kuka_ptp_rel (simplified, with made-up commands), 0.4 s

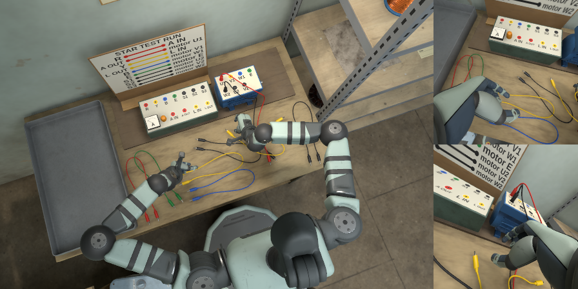R joints 80 28 84 102 64 53 -1, 543 -71 934, 17 24 -95, 94 -33 8, 18, tips 13 18 104, 13 60 105, 6 37 62, -8 34 56. L joints 121 55 52 128 47 4 40, 425 150 1012, -7 -76 -65, -57 -51 65, 17, tips 12 -19 105, 13 -60 105, 6 -37 63, -9 -34 56. Torso joints 813. Base. Camera 180 129 2268, 23 -7 -97, -32 -95 0

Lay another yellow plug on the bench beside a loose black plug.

R: PTP_REL {A1 -7.57, A2 -1.10, A3 0.73, A4 0.19, A5 -0.44, A6 12.78, A7 15.53}
L: GRIP(17.3)
